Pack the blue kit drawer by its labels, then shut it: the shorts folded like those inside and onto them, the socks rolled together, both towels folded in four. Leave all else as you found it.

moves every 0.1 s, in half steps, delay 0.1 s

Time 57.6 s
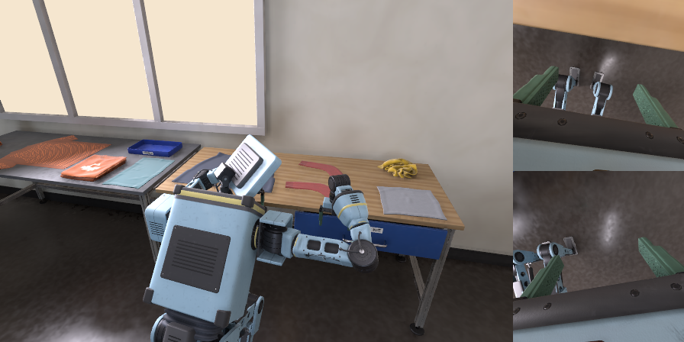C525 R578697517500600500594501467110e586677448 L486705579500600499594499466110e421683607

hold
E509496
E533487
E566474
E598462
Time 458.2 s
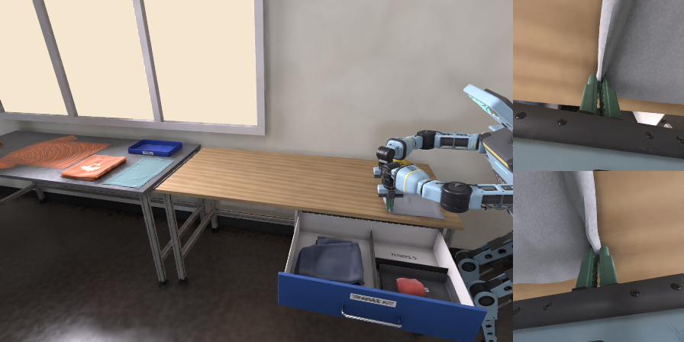C525 R672707613511599497404511526005e735647648 L659706563511599497596489474006e685647494

R512476499501500502500 L512476497
R516474497501500504500 L516474497501500502500
R520472496502500506500 L520472496501500504500
R524470495502500506500 L524470495502500506500
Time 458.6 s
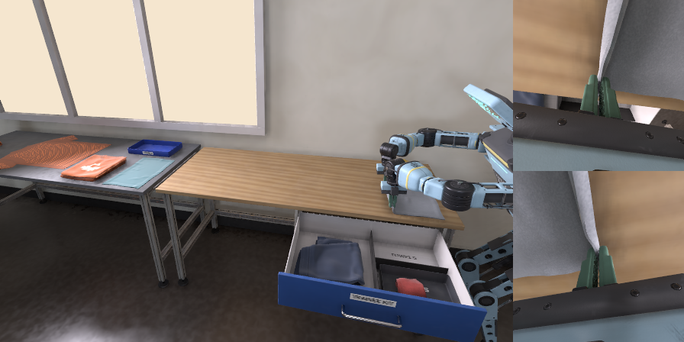C525 R675700613508600498404508526005e738644652 L662699562508600498596491474005e684643490

R528470496502500506500 L527470492502500506500
R530470495502500506500 L529470493502500508500
R530470495502500508500e521482523 L529470493502500508500
R529472493502500508500e521480521 L531470493502500508500
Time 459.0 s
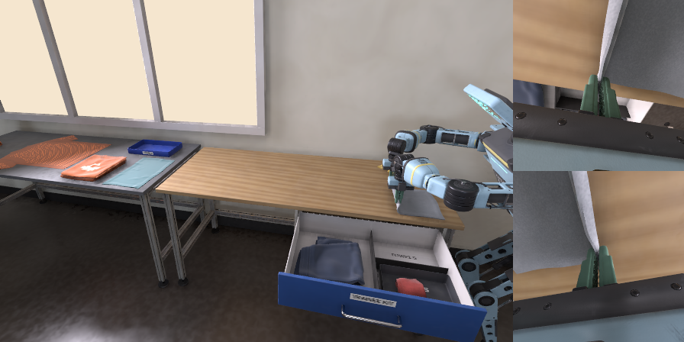C525 R681695612504600499404504526005e741642656 L667694561503600499597497474005e683641486

R531474493502500508500 L533474492502500508500
R536476494503500510500 L533476492503500510500
R536478494503500510500 L535478490503500510500
R538484493503500510500 L539484491503500510500
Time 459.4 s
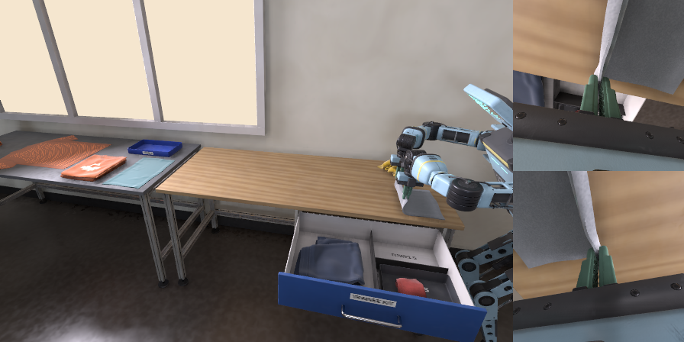C525 R689688610496600501404496526005e748638662 L676687559495600501596505474005e682637480

R539490493503500512500 L539490491501500510500
R541494490503500512500 L539494491501500510500
R541500490503500510500 L543500489503500510500e500490492
R539506493503500510500 L541506490503500510500
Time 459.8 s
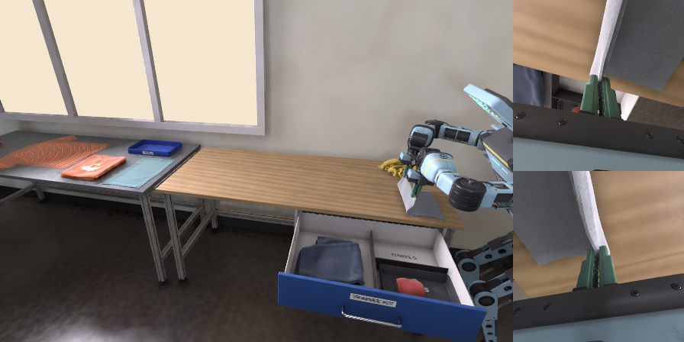C525 R698686608487599503404487526005e753637666 L685685557488599503596513474005e682635478

R539510493503500510500e520498513 L539510491503500510500
R537516491503500510500 L539516491502500508500
R536520494502500508500 L536520489502500508500
R536524494502500508500 L535524490502500508500
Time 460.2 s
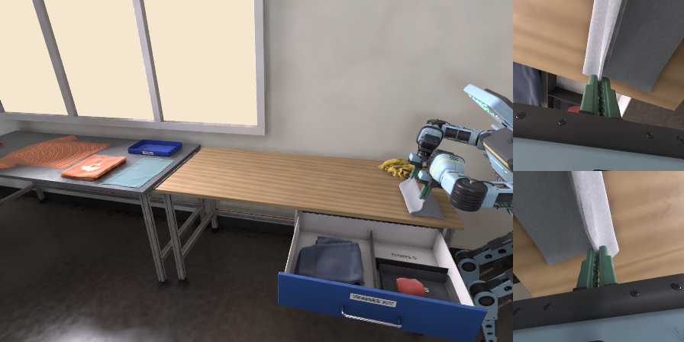C525 R707689606480598505405480525005e757638669 L693688555481598505595520475005e682636477

R533526492502500508500 L533524492502500508500
R531528493504500505500 L533526492500500506500
R530528495504500505500 L531528493499500504500
R526528496502500506500 L527528494501500504500
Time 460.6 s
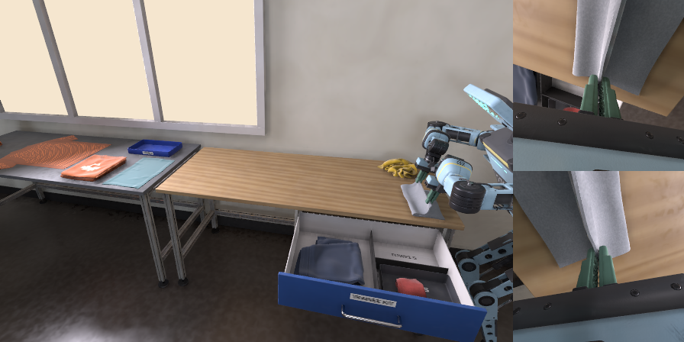C525 R714694604476597507406475525005e760642670 L701693553476597506594525475005e682639479

R522528496 L523528493501500504500
R518526497501500502500 L519526494501500504500
R514524498 L513524496
R512522499501500502500 L510522497
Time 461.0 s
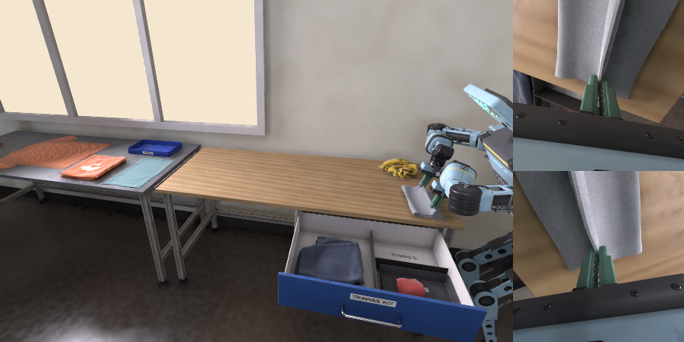C525 R718700603474596507407473525005e761645670 L705699552474596507593527475005e683642480

R508520500 L508520498
R506518500 L508518498
R504514501 L506514498
R504508501
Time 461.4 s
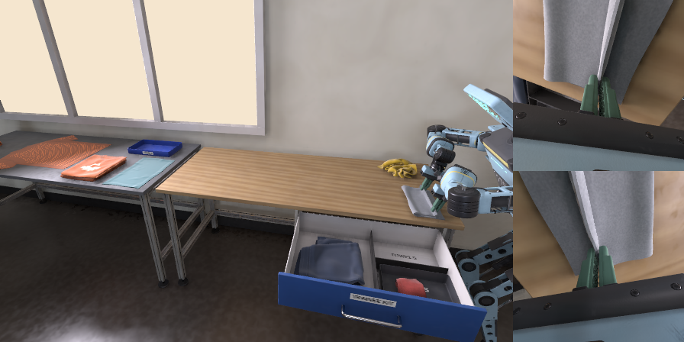C525 R720704603473596507407472525005e762648671 L707703552473596507593528475005e683645481

hold
hold
hold
R502500501501500498500 L501502498499500498500
R506502500501500496514 L505502496499500496515
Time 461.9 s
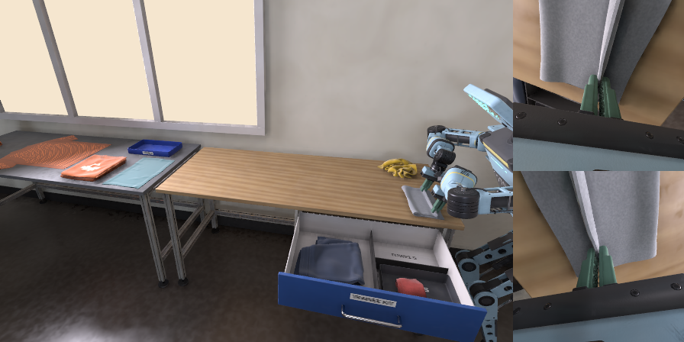C525 R721705603474596507407473525005e762648671 L708704552474596507593527475005e683646481

R512500497498500492513 L511500495497500490512
R517498495496500487513 L517496495496500487509
R519498494495500485500e496488499 L522498496495500485500
R521500494495500483500 L523502493495500483500e499500498
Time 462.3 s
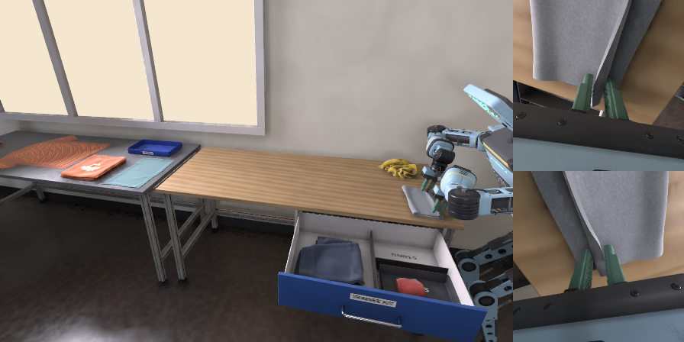C525 R724705602481598505405481525024e762647671 L711704551481598505595519475024e683647480

R521502494495500483500 L521502494495500483500
R521502494497500482500 L520500496495500483500
R521502494497500482500 L522502496495500483500
R521502494495500485500 L521502494495500485500
